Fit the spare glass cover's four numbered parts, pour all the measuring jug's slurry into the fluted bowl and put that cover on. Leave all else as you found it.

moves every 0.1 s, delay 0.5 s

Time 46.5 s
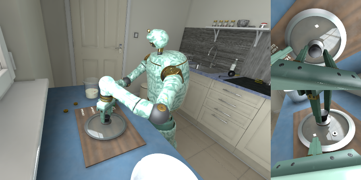C524 R471624420527557422405500467000e489607525 L467618396500600500460500408051e530576363

L500500499500514500500
L500500499499528500500
L500500499499541500500
L500500499500551500500
L500500499500556501500
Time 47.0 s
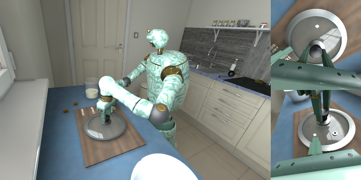C524 R471624420526557422405499468000e489607525 L467618397500600500460500408039e530576363

L500500499499557501500
L500500499499557501500
L499500499500556501500
L499500499500556501500
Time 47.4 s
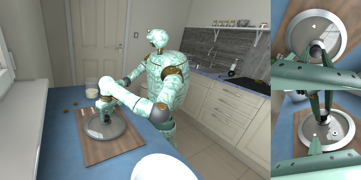C524 R471624420526557422405499468000e489607525 L467618397500600500431500428039e530574362

L499500499500556501500
L499500499500556501500
L499501499500557501500
L499501499500557501500
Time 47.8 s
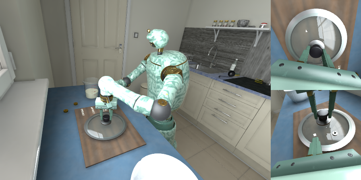C524 R471624420526557422405499468000e489607525 L467618397500600500400500500039e530570361

L499501500501556501500
L499501500501556501500
L499501500501557501500
L499501500501556501500
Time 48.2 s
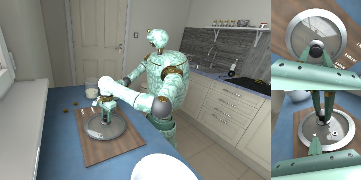C524 R471624420526557422405499468000e489607525 L467618397501600500431501572039e530566360

L499501501501556501500
L499501501501556500500
L499501501501557500500
L499501501501557500500
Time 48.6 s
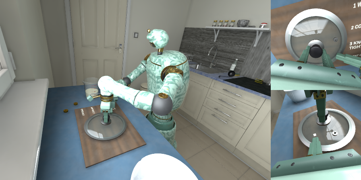C524 R471624420526557422405499468000e489607525 L467618396501600499495501600039e529562360

L499501501501557500500
L499501501501556500500
L500501501501556500500
L500501501501556500500
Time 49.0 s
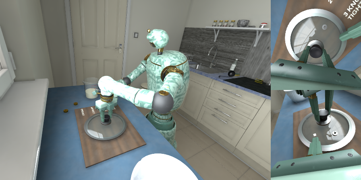C524 R471624420526557422405499468000e489607525 L467618396500600499576501565039e529559360

L500501501500557500500
L500501501500557500500
L500501501500554500500
L500501501500542500500
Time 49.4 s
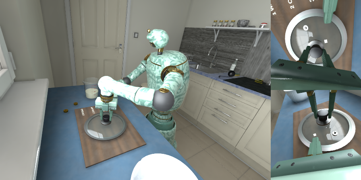C524 R471624420526557422405499468000e489607525 L467618396499600499599501489039e529557360

L500501501500529500500e498494501
L500501501500515500500
hold
L500501501500501500500
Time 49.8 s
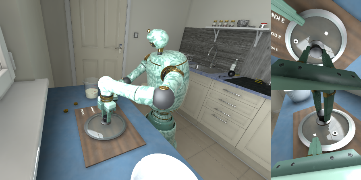C524 R471624420526557422405499468000e489607525 L467618396499600500568500427039e529554360

hold
L500501501500500500512
hold
hold
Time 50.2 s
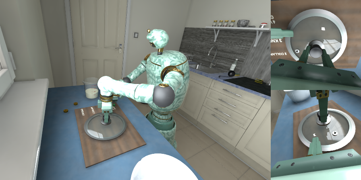C524 R471624420526557422405499468000e489607525 L467618396500600500520500402039e529552360

hold
L500500500500497500500
L500500500500486500500
L500500500500473500500
